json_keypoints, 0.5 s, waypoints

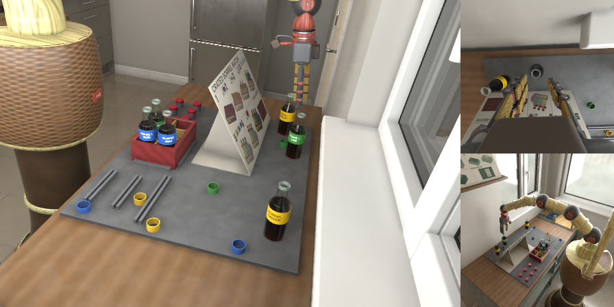R 859 20 226, 13 -1 -99, -10 -100 0, 48. Base. Camera 747 -1034 649, -7 84 -53, 99 14 9
{"arm": {"points": [843.6, 21.5, 344.8, 862.6, 53.8, 225.8, 856.0, -14.4, 225.9]}, "base": [0.0, 0.0, 0.000]}

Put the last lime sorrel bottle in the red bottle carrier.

{"arm": {"points": [854.9, 25.2, 328.6, 876.2, 57.8, 210.0, 869.8, -10.3, 209.9]}}
